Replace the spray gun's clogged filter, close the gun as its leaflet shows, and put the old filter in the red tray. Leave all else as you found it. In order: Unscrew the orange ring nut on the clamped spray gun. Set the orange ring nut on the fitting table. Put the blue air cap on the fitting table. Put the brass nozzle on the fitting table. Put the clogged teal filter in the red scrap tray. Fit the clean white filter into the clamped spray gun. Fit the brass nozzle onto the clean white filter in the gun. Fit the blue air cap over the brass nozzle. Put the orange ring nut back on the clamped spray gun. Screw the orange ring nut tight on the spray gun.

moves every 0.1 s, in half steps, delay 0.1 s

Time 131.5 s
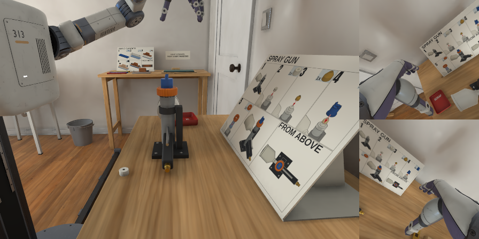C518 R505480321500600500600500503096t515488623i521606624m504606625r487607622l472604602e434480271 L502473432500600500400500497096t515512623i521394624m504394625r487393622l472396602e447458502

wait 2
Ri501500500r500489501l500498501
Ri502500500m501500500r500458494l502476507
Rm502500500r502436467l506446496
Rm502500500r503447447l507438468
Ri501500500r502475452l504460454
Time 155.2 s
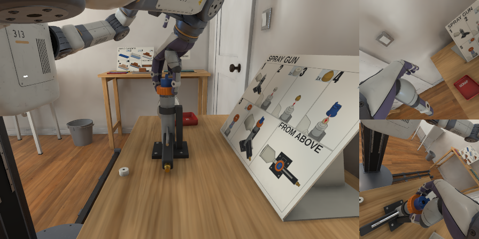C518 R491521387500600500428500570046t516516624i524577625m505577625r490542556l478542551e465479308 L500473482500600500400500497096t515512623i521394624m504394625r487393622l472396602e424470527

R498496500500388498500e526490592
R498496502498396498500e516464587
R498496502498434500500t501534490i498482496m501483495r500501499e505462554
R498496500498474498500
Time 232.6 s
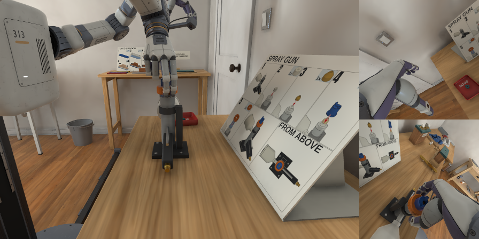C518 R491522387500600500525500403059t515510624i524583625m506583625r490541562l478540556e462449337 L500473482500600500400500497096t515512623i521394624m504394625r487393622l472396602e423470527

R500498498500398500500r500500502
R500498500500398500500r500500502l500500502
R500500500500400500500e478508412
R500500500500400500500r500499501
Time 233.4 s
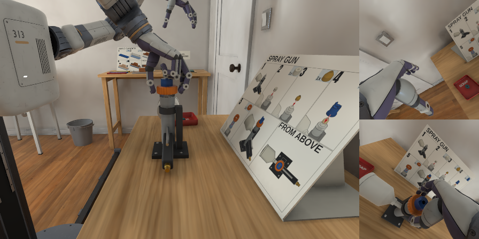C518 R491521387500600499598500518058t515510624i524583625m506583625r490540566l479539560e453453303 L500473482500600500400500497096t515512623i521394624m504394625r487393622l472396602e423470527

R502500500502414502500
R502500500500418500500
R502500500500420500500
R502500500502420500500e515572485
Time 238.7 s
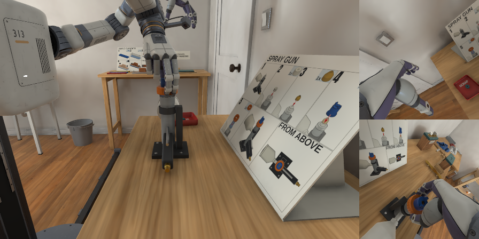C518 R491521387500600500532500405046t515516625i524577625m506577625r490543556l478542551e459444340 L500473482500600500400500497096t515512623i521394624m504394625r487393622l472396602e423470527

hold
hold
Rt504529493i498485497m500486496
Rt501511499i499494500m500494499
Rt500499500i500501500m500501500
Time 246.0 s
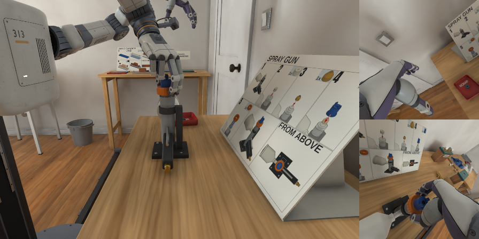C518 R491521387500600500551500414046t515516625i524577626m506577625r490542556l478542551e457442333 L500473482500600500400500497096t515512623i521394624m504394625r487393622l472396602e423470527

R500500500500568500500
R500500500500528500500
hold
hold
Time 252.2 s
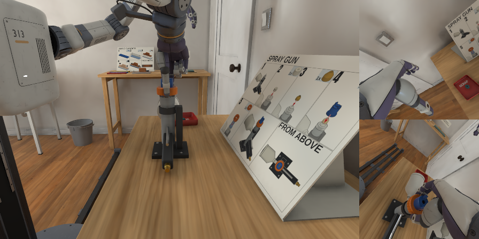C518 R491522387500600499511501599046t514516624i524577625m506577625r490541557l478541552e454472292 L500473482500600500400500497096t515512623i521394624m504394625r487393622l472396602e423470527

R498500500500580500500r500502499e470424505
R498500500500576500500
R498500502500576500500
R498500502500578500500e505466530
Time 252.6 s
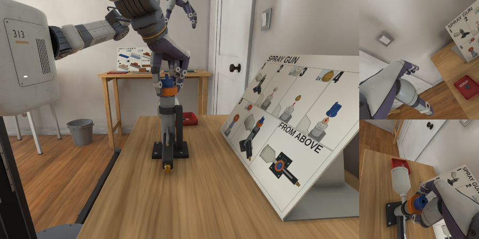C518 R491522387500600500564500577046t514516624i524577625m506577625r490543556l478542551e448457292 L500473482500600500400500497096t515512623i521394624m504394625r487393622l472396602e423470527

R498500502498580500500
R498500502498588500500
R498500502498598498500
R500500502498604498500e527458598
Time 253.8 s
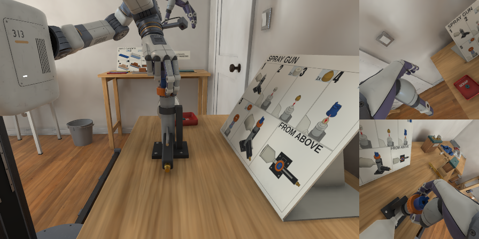C518 R491522387501600501539500408046t515516624i524577625m506577625r490543556l478542551e458443337 L500473482500600500400500497096t515512623i521394624m504394625r487393622l472396602e423470527

hold
R500498500500504500500
hold
hold
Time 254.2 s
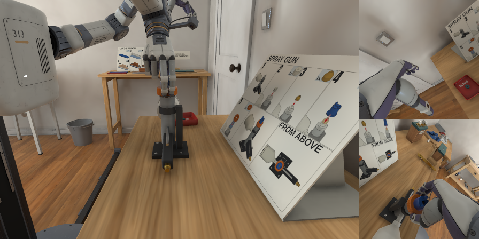C518 R491522387500600500513500401046t515516624i524577625m506577625r490543556l478542551e460445341 L500473482500600500400500497096t515512623i521394624m504394625r487393622l472396602e423470527

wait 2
Rt503518497i499491499m500491498
Rt499500500i500499500m500499500
R502500500t500498500i500502500m500502500
Rt500496500i500504500m500504500
Rt500493500i500507500m500507500r500499502l500499501
Rt501495500r500497503l500499504
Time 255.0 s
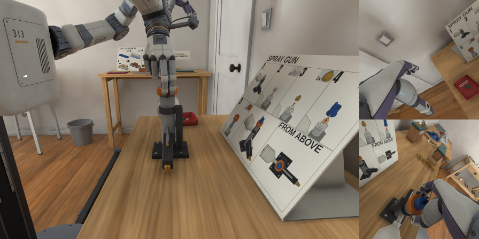C518 R491522387500600500513500401053t515513625i524580626m506580625r490543556l478542551e460445341 L500473482500600500400500497096t515512623i521394624m504394625r487393622l472396602e423470527

Rt500498500i500501500m500502500r500498506l500499503
Rt500501500r500499504l501499505
R500500500500478500500t500502500r500500503l501499504
R500500500500438500500r500500502l500500503e488484473
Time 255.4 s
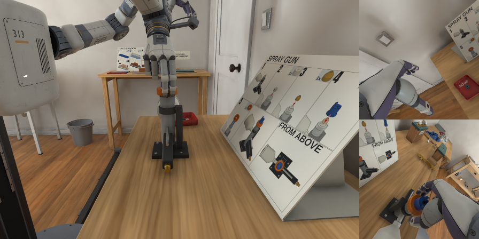C518 R491522387500600500515500401059t515509625i524583626m506583625r490540561l478540556e460445341 L500473482500600500400500497096t515512623i521394624m504394625r487393622l472396602e423470527

R500500500500410500500r500500502l500500502
R498498498500398500500r500500502
R498498498500398500500r500500502e481492423
R500500500500398500500r500500502l501500501
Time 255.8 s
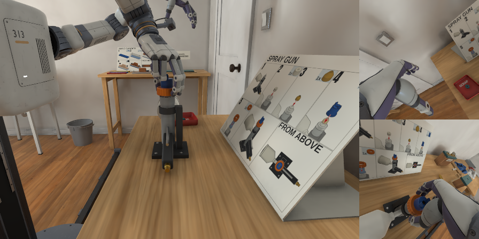C518 R491522387500600500572500431058t515510625i524583626m506583625r490540564l478540558e457443332 L500473482500600500400500497096t515512623i521394624m504394625r487393622l472396602e423470527

R500500500500398500500r500500502e480514405
R500500500500398500500
R500500498500400500500l500499501e475534400
R500502498502398502500
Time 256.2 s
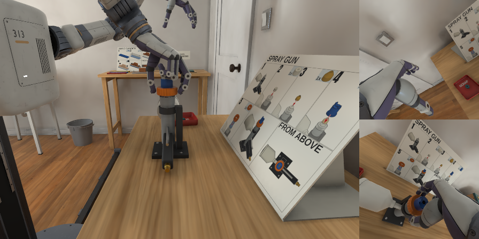C518 R491522387500600499600500490058t515510625i524583626m506583625r490540565l479540559e453445312 L500473482500600500400500497096t515512623i521394624m504394625r487393622l472396602e423470527

R500502500502402502500e475544418
R502500500502414500500
R502500500502420500500
R502502500500422500500
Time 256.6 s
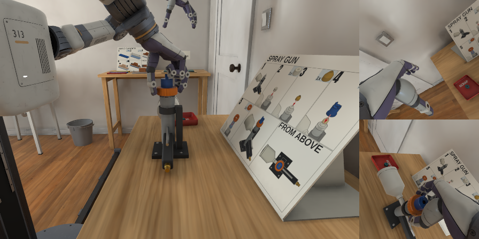C518 R491522387500600500578500563058t515510625i524583626m506583625r490540566l479539560e448454295 L500473482500600500400500497096t515512623i521394624m504394625r487393622l472396602e423470527

R502500500500424500500e510562475
R502500500500424500500e520582480
R502502498500420500500
R502502498500416500500
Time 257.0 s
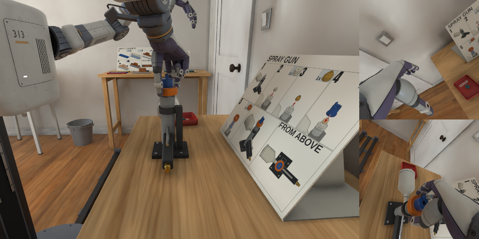C518 R491522387500600500539500592058t515510625i524583626m506583625r490540566l479539560e450467290 L500473482500600500400500497096t515512623i521394624m504394625r487393622l472396602e423470527

R500500500500408500500
R500500502500400500500e545540550
R500502502500398500500
R500502502500398500500e547520576
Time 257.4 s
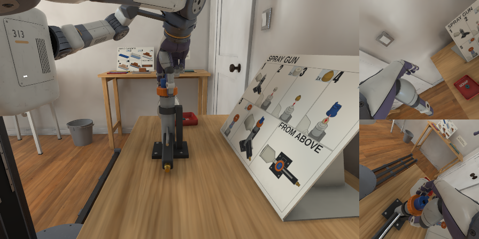C518 R491522387500600500464500593058t515510625i524583626m506583625r490540566l479539560e458478296 L500473482500600500400500497096t515512623i521394624m504394625r487393622l472396602e423470527

R500500500500398500500
R500500500498398500500e538500589
R500500500498396500500
R500500502498400498500e526486588
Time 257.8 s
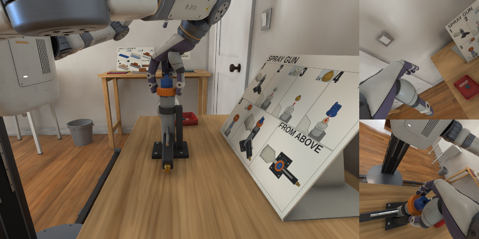C518 R491522387499600501410499544058t515510625i524583626m506583625r490540566l479539560e467482313 L500473482500600500400500497096t515512623i521394624m504394625r487393622l472396602e423470527

R502500502498432498500
R502500500498470498500
hold
hold
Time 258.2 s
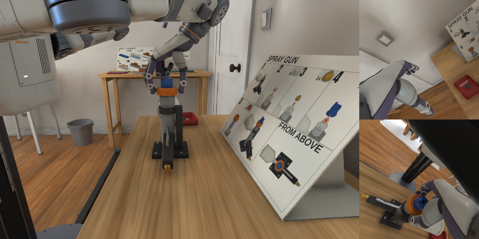C518 R491522387500600500400500504058t515510625i524583626m506583625r490540566l479539560e471480325 L500473482500600500400500497096t515512623i521394624m504394625r487393622l472396602e423470527

R500500500t500503500i500497500m500496500
Rt500512500i500488500m500488500
Rt500504500i500495500m500495500
Rt500511499i499495499m500496499r500500499l500501498
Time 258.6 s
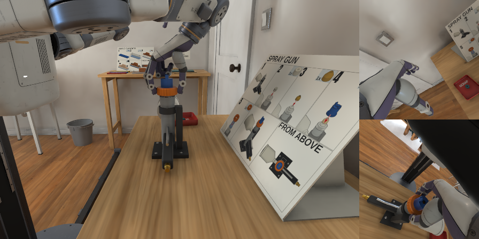C518 R491522387500600500400500505051t515513625i524579626m506579625r490540566l479539560e471480325 L500473482500600500400500497096t515512623i521394624m504394625r487393622l472396602e423470527

Rt501524495i498491498m500491497r500500497l501500497
Rt503535490i498485497m500485495
R500500500500502500500t503533491r500500497l501501497
R498500500500536500500t503535490i498482496m500482495r500500497l501500497e494496472
R498500498500580500500
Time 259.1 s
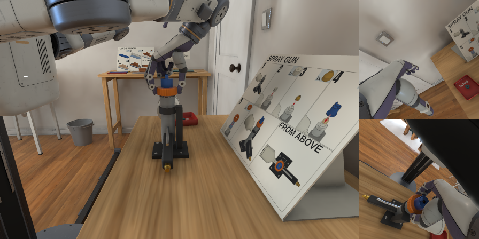C518 R491522387500600500400500505046t515517624i524578625m506578625r490540563l479539557e470480325 L500473482500600500400500497096t515512623i521394624m504394625r487393622l472396602e423470527

R498500498500604500500r500500497l500500498e472498412
R500500498500608500500r500500497l500500498
R500500500502610500500e456490405
R500500500502610500500r500501498l500501498
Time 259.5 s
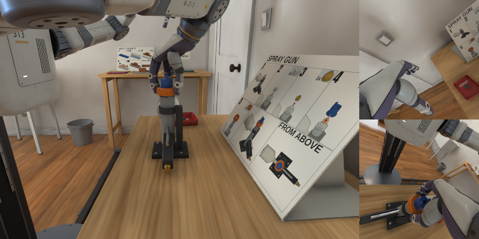C518 R491522387500600499425501566046t514517624i524577625m506578625r490540559l479540554e465480309 L500473482500600500400500497096t515512623i521394624m504394625r487393622l472396602e423470527

R500500500500608500500e447466424
R500500500500606500500
R500498500502598498500r499501499l500501499e452438460
R500498500502586498500
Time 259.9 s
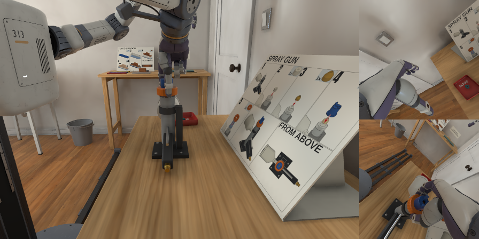C518 R491522387500600499495501600046t514516624i524577625m506577625r491541558l479540552e455473293 L500473482500600500400500497096t515512623i521394624m504394625r487393622l472396602e423470527

R500500500502580500500e468428497
R500500500500578500500t505535490m499482495r500501499l500501499
R500498502500576500500
R500500502500578500500e498458528
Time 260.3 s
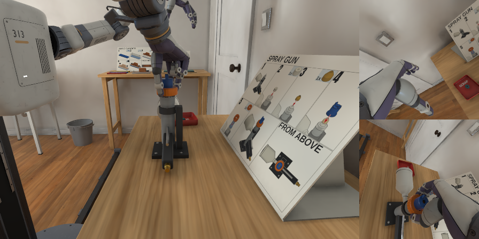C518 R491522387500600500553500585046t514517624i524577625m506578625r490542557l478541551e448458291 L500473482500600500400500497096t515512623i521394624m504394625r487393622l472396602e423470527

R500500500500584500500e520498526
R500500500500592500500e536510539
R500500500500600500500
R500500502500606500500
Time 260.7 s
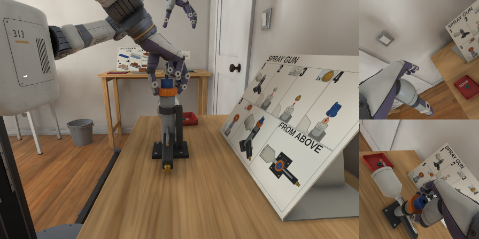C518 R491522387500600500592500539046t515517625i524577625m505577625r490542556l478542551e451454298 L500473482500600500400500497096t515512623i521394624m504394625r487393622l472396602e423470527

R500500502500610500500e531462604
R500500500500612500500
R500500500500610500500e519474609
R500500500500608500500
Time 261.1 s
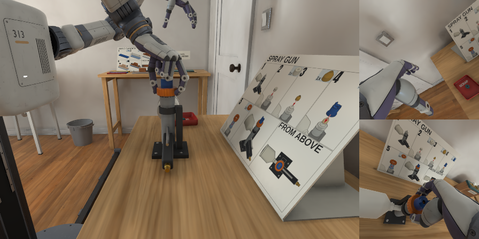C518 R491522387500600500596500471046t515516625i524577625m505577625r490542556l478542551e457448318 L500473482500600500400500497096t515512623i521394624m504394625r487393622l472396602e423470527

R500498500498580500500e510492567
Rt511535490i497483497r500501500
R498498496500510500500
R496498496t517533490i496484497
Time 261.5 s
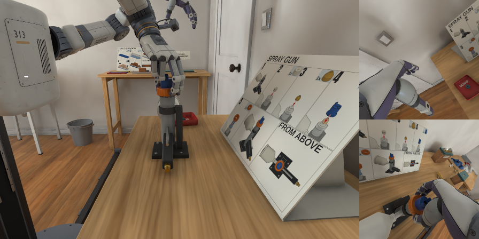C518 R492522388500600500559500419045t507518624i526576625m506578625r490542556l478542551e459446332 L500473482500600500400500497096t515512623i521394624m504394625r487393622l472396602e423470527

Rt517532491i496485497
Rt514529493i496486497m499484495
Rt506513498i498494499m500493498
Rt498500500i500501500m500501500
Rt499498500i500503500m500502500
Rt499496500i500504500m500504500
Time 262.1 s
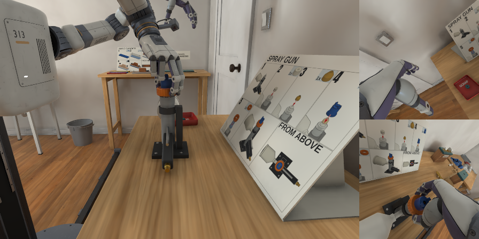C518 R491522387501600500558499419047t508516624i527577625m507579625r490543556l478542551e459446332 L500473482500600500400500497096t515512623i521394624m504394625r487393622l472396602e423470527

Rt502487500i499512500m500513500r500499502l500499501
Rt505487500i498512500m500511500r500500504l501498505
Rt506492500i498507500m500505500r500499504l500498504
Rt505499500i498501500r500498506l501498504
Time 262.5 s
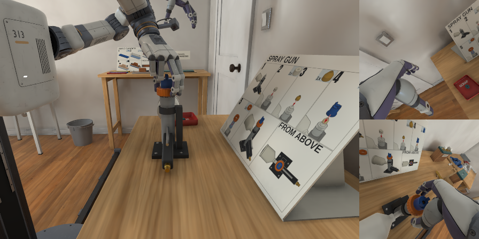C518 R491522387500600500558500418063t509508624i526585626m507587626r490542557l478542551e459446332 L500473482500600500400500497096t515512623i521394624m504394625r487393622l472396602e423470527

R500490500t503502500r500498505l500499504
R500472500r500500503l501499504
R500452500r500500502l500500503
R500440500r500500502
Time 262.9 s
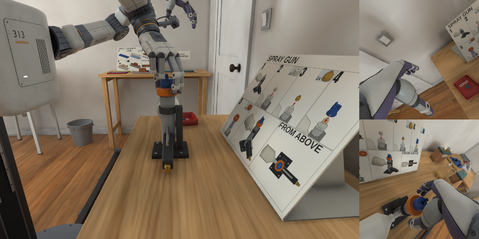C518 R491519387500600500558500418069t514505624i524589626m507589626r490541564l479539558e459445332 L500473482500600500400500497096t515512623i521394624m504394625r487393622l472396602e423470527

R500434496500496500500
R499434492500492500500e471462486
R500442474500478500500e455454464
R498456450500456500500e451470422
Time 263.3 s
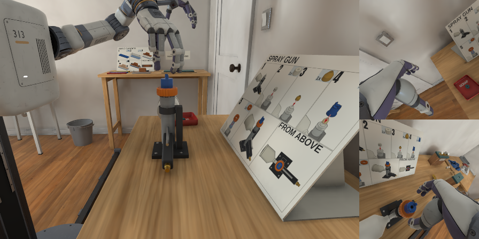C518 R491506386500600500560500420069t515505624i524589626m507589626r490541566l478539559e454439329 L500473482500600500400500497096t515512623i521394624m504394625r487393622l472396602e423470527

R495466424500436500500e449498374
R494470406500422502500e448536340
R494470402500416500500
R496474406500420500500
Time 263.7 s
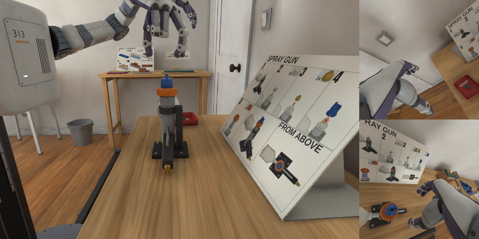C518 R491497372500600500588500453069t515505624i524589626m507589626r490541566l478539559e443438305 L500473482500600500400500497096t515512623i521394624m504394625r487393622l472396602e423470527

R496478426500436500500
R496484450500454500500
R498492474498474500500
R501496490
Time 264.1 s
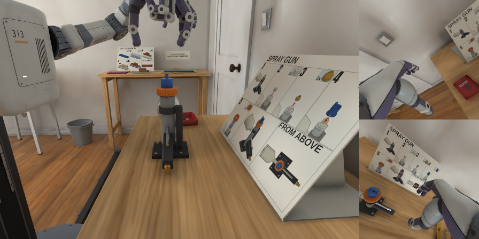C518 R490493356500600501600500499069t515505624i524589626m507589626r490541566l478539559e431452280 L500473482500600500400500497096t515512623i521394624m504394625r487393622l472396602e423470527

R502498498500498500500
hold
hold
hold
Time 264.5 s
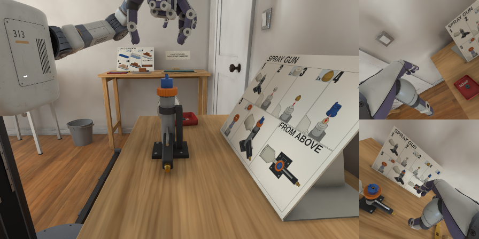C518 R490492354500600500600500504069t515505624i524589626m507589626r490541566l478539559e430454278 L500473482500600500400500497096t515512623i521394624m504394625r487393622l472396602e423470527

hold
hold
hold
hold
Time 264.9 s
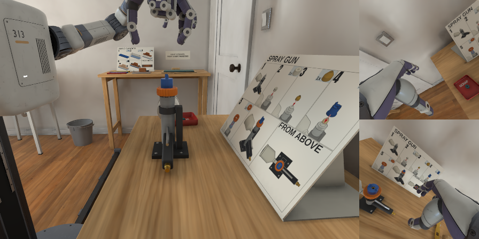C518 R490492354500600500600500503069t515505624i524589626m507589626r490541566l478539559e430453278 L500473482500600500400500497096t515512623i521394624m504394625r487393622l472396602e423470527

hold
hold
hold
hold
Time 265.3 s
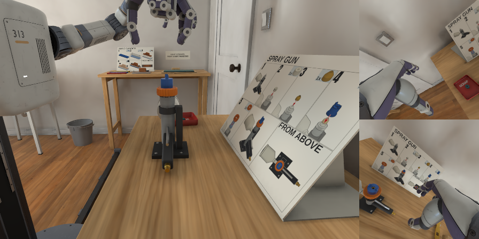C518 R490492354500600500600500503069t515505624i524589626m507589626r490541566l478539559e430453278 L500473482500600500400500497096t515512623i521394624m504394625r487393622l472396602e423470527

done
